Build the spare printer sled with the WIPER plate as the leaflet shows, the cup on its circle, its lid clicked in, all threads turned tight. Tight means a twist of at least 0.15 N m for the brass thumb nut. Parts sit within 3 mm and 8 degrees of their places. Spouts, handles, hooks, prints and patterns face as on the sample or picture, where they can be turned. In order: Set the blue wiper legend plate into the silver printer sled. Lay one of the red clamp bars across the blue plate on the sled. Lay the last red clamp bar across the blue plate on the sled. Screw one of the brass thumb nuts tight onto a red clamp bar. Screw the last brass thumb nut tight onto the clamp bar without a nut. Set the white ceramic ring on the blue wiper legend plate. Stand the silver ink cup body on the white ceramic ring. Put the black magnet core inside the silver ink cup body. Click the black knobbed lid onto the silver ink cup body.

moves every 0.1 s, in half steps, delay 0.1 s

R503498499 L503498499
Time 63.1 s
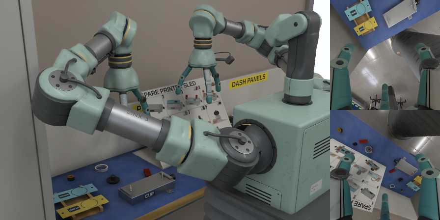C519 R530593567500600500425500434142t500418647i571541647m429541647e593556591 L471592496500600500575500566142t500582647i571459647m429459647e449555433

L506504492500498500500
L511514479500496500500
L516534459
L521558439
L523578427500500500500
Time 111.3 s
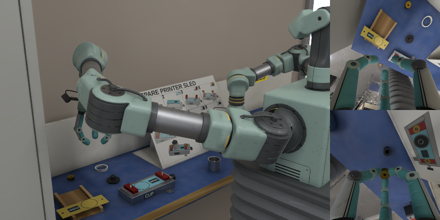C519 R563653607500600500530500595018t500482645i514509645m486508645e624574628 L448614521500600500483500599037t500526646i523487646m477487647e469569455

R365470373500418500500i487491492
R363474372499418502500
R363476372499418502500
R360478373499418502500
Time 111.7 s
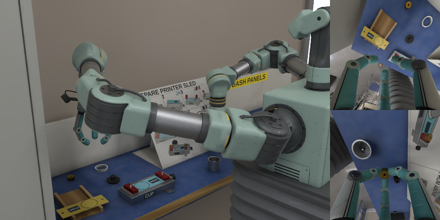C519 R545649591501600501494499600018t500482645i514509645m486508645e605571623 L447614521500600500483500599037t500526646i523487646m477487647e469569455

R362482373500418500500
R362486373500418500500
R363492372499416502500
R365498375499418502500i487491492m511494495
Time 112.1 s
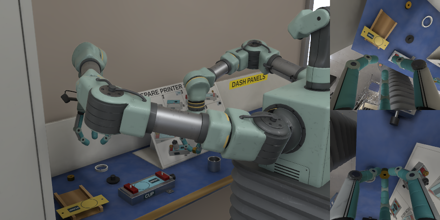C519 R524646572501600501454500589018t500482645i514508645m486508645e581569609 L447614521500600500483500599037t500526646i523487646m477487647e469569455

R372504381499422502500
R391512397499432502500
R417522421499448502500
R446524446499464502500
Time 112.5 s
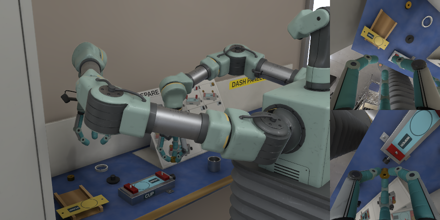C519 R503647552501600500420500560018t500482645i514508645m486508645e560572587 L447614520500600500483500599037t500526646i523487646m477487647e469569455

R471518472
hold
hold
hold
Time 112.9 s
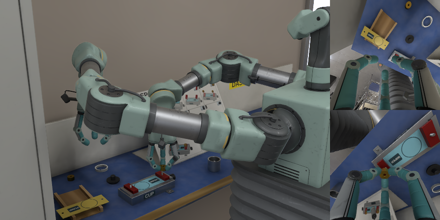C519 R497650548501600500414500551018t500482645i514508645m486508645e556574582 L447614521500600500483500599037t500526646i523487646m477487647e469569455

hold
hold
hold
hold
hold
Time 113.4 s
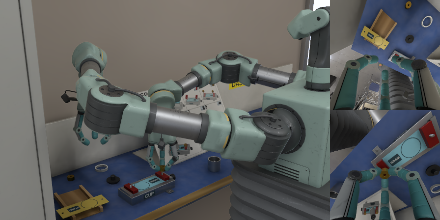C519 R497651548500600500414500551018t500482645i514508645m486508645e556574582 L447614521500600500483500599037t500526646i523487646m477487647e469569455

hold
Ri488490492
R506496501
hold
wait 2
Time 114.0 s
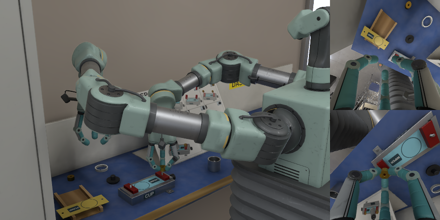C519 R497650548500600500414500551018t500482645i514508645m486508645e557574582 L447614521500600500483500599037t500526646i523487646m477487647e469569455

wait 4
R502500501501500498500t500512494m510493495
R500502500500500496500
R498506499
R498508499500500496500
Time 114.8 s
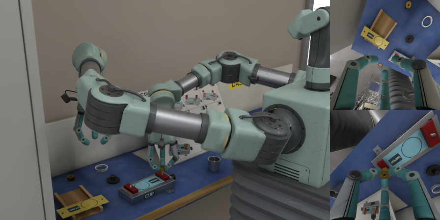C519 R497651548502600500414501551018t500482645i514508645m486508646e556575582 L447614521500600500483500599037t500526646i523487646m477487647e469569455

R500510500
R502510501
R504510500
R504510500
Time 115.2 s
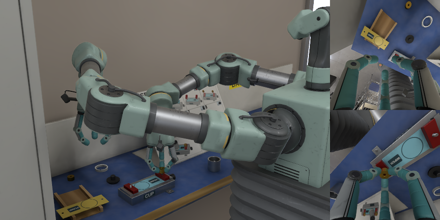C519 R496653548503600500414503551018t500482645i514508645m486508646e555576581 L447614521500600500483500599037t500526646i523487646m477487647e469569455

R504508500
hold
hold
hold
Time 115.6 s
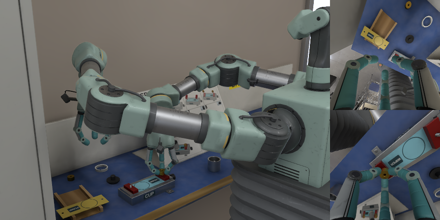C519 R497654548503600500414503551018t500482645i514508645m486508646e555577581 L447614521500600500483500599037t500526646i523487646m477487647e469569455

R504498500500546500500
R504498502500590500500
R504498502500630500500
R504498502500648500500
R504498500500656500500
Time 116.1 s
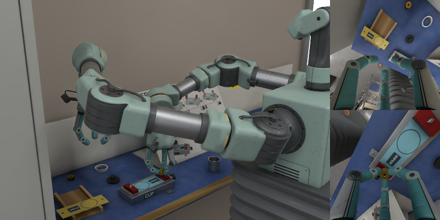C519 R497654548503600499434502575018t500482645i514508645m486508646e555577581 L447614521500600500483500599037t500526646i523487646m477487647e469569455

R504498500500658500500
R506498501500660500500
R506498501500660500500
R504498500500660500500
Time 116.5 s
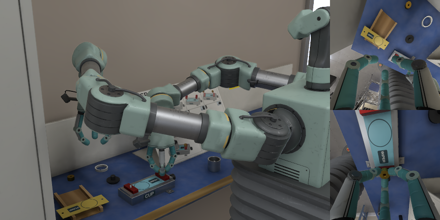C519 R497654548502600498507502600018t500482645i514508645m486508646e556579583 L447614521500600500483500599037t500526646i523487646m477487647e469569455

R504498500500660500500e506526514
R505498498500660500500 Le497510505
R505500498500660500500
R505500498500660500500
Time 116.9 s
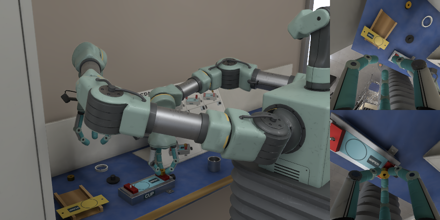C519 R497654548500600497577502564018t500482645i514508645m486508646e557581585 L447614521500600500483500599037t500526646i523487646m477487647e469569455

R505498498500660500500
R504498500502660501500
R503498499500660500500
R503500499500660500500
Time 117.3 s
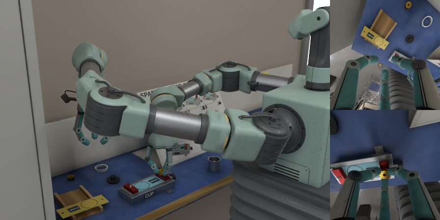C519 R497654548497600498599502489018t500482645i514508645m486507646e557584587 L447614521500600500483500599037t500526646i523487646m477487647e469570455

R503500499500658500500
R503500499500658500500
R503500499500660500500
R503500499500660500500
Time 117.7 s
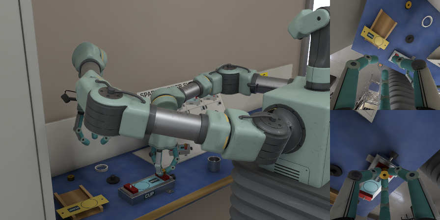C519 R497654547497600501553502415018t500482645i514508645m486508646e557587586 L447614521500600500483500599037t500526646i523487646m477487647e469570455

R503500499500660500500
R503500499500660500500
R502498501501660498500e494536486
R502500501501660498500
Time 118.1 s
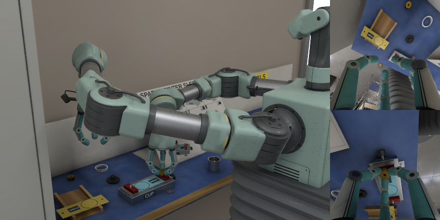C519 R497654547498600503484502401018t500482645i514508645m486508646e556590585 L447614521500600500483500599037t500526646i523487646m477487647e469570455

R502500501500652500500
R502500501500614500500
R504500500500570500500m509494495
hold
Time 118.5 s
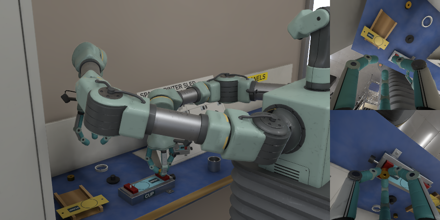C519 R497654547501600503420503440018t500482645i514508645m486508646e556595584 L447614521500600500483500599037t500526646i523487646m477487647e469570455

hold
hold
hold
Rt500509496i490493495m507495497
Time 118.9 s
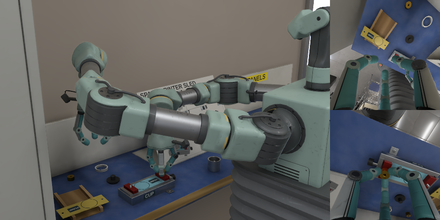C519 R497654547502600503412503452018t500482645i514508645m486508645e556595584 L447614521500600500483500599037t500526646i523487646m477487647e469570455

Rt500503499i497497499m502498499
Rt500499500i501500500m499500500
Rt500498500i502501500m498501500
Rt500497500i503501500m497501500
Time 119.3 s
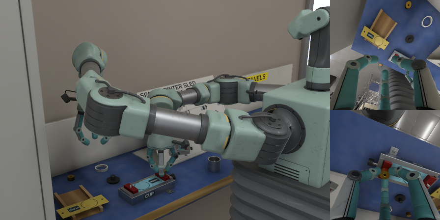C519 R497654547502600503412503452021t500481646i515509645m484509646e556595584 L447614521500600500483500599037t500526646i523487646m477487647e469570455

Rt500497500m498501500
Rt500498500i502501500
Ri502501500m497502500
R503496499500492500500t500498501i503502501
R502494501497454501500m497502501
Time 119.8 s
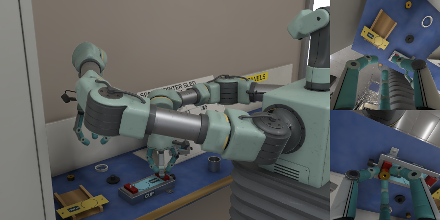C519 R497655547502600503412503452027t500478645i518510645m482510646e556596584 L447614521500600500483500599037t500526646i523487646m477487647e469570455

R504494502496408500500t500498501i502502501
R504492502496370500500
R505492503496348500500t500499500i501501500m499501500
R504492500496340500500
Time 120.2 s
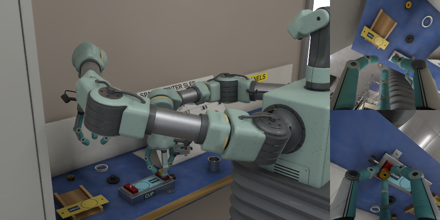C519 R497654548501600502433502426032t500476646i521512646m479512647e556594584 L447614521500600500483500599037t500526646i523487646m477487647e469570455

R504494500496338500500
R504494500497336501500
R504496500497336501500
R504496500499336502500
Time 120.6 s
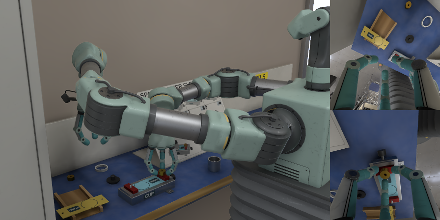C519 R497654548501600500518500402034t500475646i521513646m478512646e556588585 L447614521500600500483500599037t500526646i523487646m477487647e469570455

R504498500499336502500
R503496499499336502500
R503496499500336500500
R503496499500336500500e497488492
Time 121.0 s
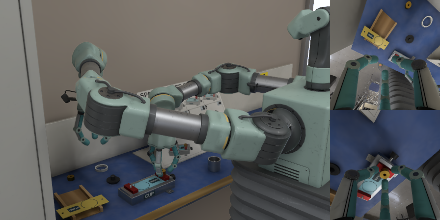C519 R497654548500600500585500447034t500475646i521513646m478512646e556584585 L447614521500600500483500599037t500526646i523487646m477487647e469570455

R503496499500336500500
R504498500500336500500
R504498502500336500500
R504496502500336500500
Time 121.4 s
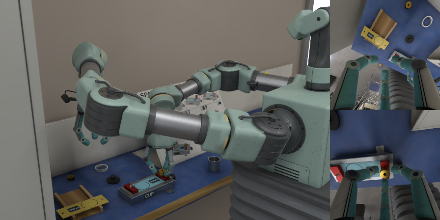C519 R497654548500600500596500527034t500475646i521513646m478512646e556581584 L447614521500600500483500599037t500526646i523487646m477487647e469570455

R503496499499336502500
R503498499499336502500
R503498499499336502500
R504498500500336500500
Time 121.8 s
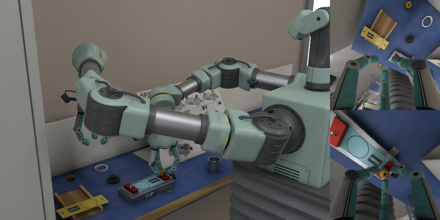C519 R497654548500600500554500584034t500475646i521513646m478512646e556579583 L447614521500600500483500599037t500526646i523487646m477487647e469570455

R504498502500336500500
R504498500500336500500
R502498501500334500500
R503498499500334500500
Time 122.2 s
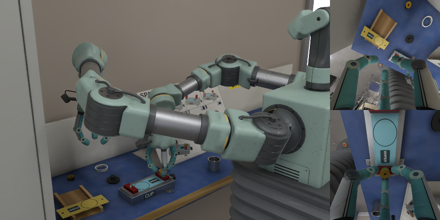C519 R497654548500600500474500597034t500475646i521513646m478512646e556577583 L447614521500600500483500599037t500526646i523487646m477487647e469570455

R503500499500342500500
R504500500500382500500
R504500500500428500500
hold
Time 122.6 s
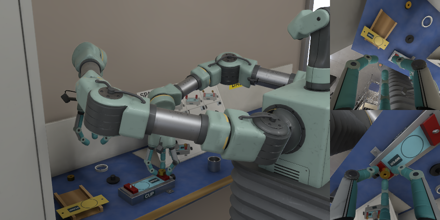C519 R497654548500600500413500549034t500475646i521513646m478512646e556575582 L447614521500600500483500599037t500526646i523487646m477487647e469570455

hold
hold
hold
R503496499t500504500i497498500m503498500
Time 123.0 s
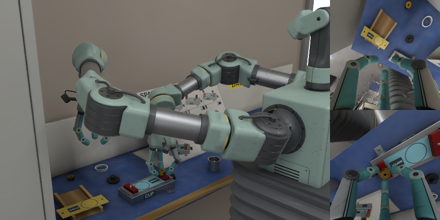C519 R497654548500600500407500536034t500475646i521513646m478512646e556575582 L447614521500600500483500599037t500526646i523487646m477487647e469570455

R503494499i492495500m504498500
Rt500505500i496498500m504498500
R504494500499508502500t500505500i496498500m504498500
R504496500500546500500t500504500i497498500m504498500
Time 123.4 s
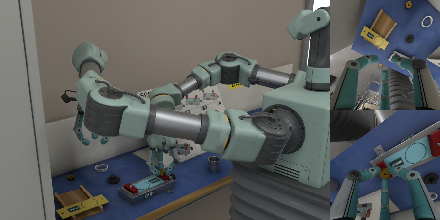C519 R497654548500600500407500536024t500480646i517510647m482510647e556575581 L447614521500600500483500599037t500526646i523487646m477487647e469570455

R504498500500592500500t500504500m504498500
R504498500500630500500t500503498i494497497m505497497e497516501
R503498499500650500500t500506496i490495494m508494495
R502498501500660500500t500509495i487493492m511493493
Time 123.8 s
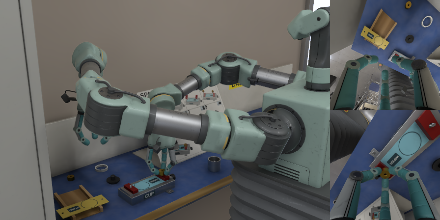C519 R497654548500600500437500578019t500483646i516508646m485509646e556576582 L447614521500600500483500599037t500526646i523487646m477487647e469570455

R504498500500662500500t500510495i485493492m513492493
R504496500500664500500t500512495i484492491m515491492
R504496500502664501500t500513494i482491490m516490491e500522504
R504496500500664500500
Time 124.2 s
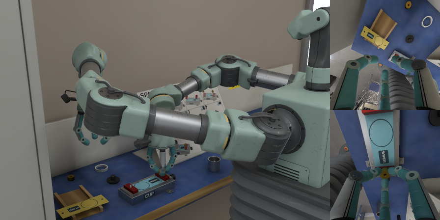C519 R497654548500600500514500599018t500483646i515508646m485508646e556578583 L447614521500600500483500599037t500526646i523487646m477487647e469570455

R504496502500664500500
R504496502500666500500
R504496502500666500500
R504496500502666501500
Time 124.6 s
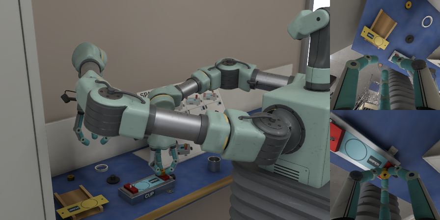C519 R497654548500600500577500564018t500483646i515508646m485508646e556580584 L447614521500600500483500599037t500526646i523487646m477487647e469570455

R504496500500664500500
R504496500500664500500
R504496500500664500500
R504496500500664500500
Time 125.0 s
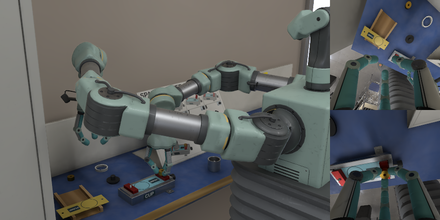C519 R497654548500600500599500487018t500483646i515508646m485508646e556583585 L447614521500600500483500599037t500526646i523487646m477487647e469570455

R504496500501664498500e498528499
R504496500500664500500
R504498500500664500500
R504498500500666500500
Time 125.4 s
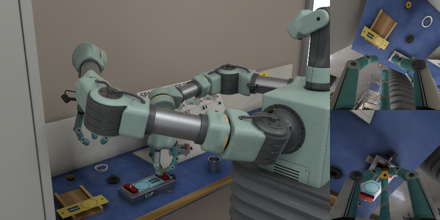C519 R497654548500600500557500418018t500483646i514508646m485508646e557586585 L447614521500600500483500599037t500526646i523487646m477487647e469570455

R504496500500666500500
R504498500500666500500i482492490m517491490
R504496500500664500500
R504498500500664500500
